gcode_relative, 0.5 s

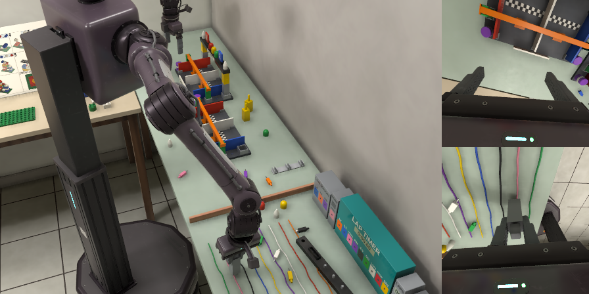R 40 -599 858, 6 24 -97, -97 25 1, 24. L 548 345 974, 0 0 -100, -18 -98 0, 110. Base. Camera -514 -1220 1963, 49 59 -64, 75 -66 -3

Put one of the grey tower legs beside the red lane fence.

T1 G91 G1 X40.6 Y53.1 Z48.9 A-0.1 B0.1 C-0.5 S12.6
T2 G91 G1 X-0.3 Y0.3 Z0.1
